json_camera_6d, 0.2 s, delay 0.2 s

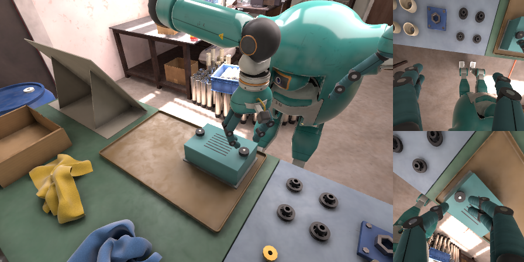R 123 18 530, 5 76 64, -98 15 -10, 36, tips 0 -27 145, 12 26 147, -12 26 147. L 352 -55 412, 4 77 64, -85 -31 42, 126, tips 0 75 145, 12 -74 147, -12 -74 147. Base. Camera 477, -5 -77 -64
{"right": {"position": [0.123, 0.018, 0.530], "rotation": [0.174, 0.628, -0.759, -0.984, 0.150, -0.101], "gripper": 0.036, "thumb": [0.000, -0.027, 0.145], "index": [0.012, 0.026, 0.147], "middle": [-0.012, 0.026, 0.147]}, "left": {"position": [0.352, -0.055, 0.412], "rotation": [-0.521, 0.565, -0.640, -0.853, -0.305, 0.424], "gripper": 0.126, "thumb": [0.000, 0.075, 0.145], "index": [0.012, -0.074, 0.147], "middle": [-0.012, -0.074, 0.147]}, "base": [0.000, 0.000, 0.000]}

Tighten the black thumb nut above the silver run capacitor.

{"right": {"position": [0.124, -0.053, 0.526], "rotation": [0.174, 0.629, -0.758, -0.983, 0.149, -0.102], "gripper": 0.036, "thumb": [0.000, -0.028, 0.145], "index": [0.012, 0.026, 0.147], "middle": [-0.012, 0.025, 0.147]}, "left": {"position": [0.352, -0.056, 0.412], "rotation": [-0.521, 0.564, -0.641, -0.853, -0.305, 0.424], "gripper": 0.126, "thumb": [0.000, 0.075, 0.145], "index": [0.012, -0.074, 0.147], "middle": [-0.012, -0.074, 0.147]}, "base": [0.000, 0.000, 0.000]}
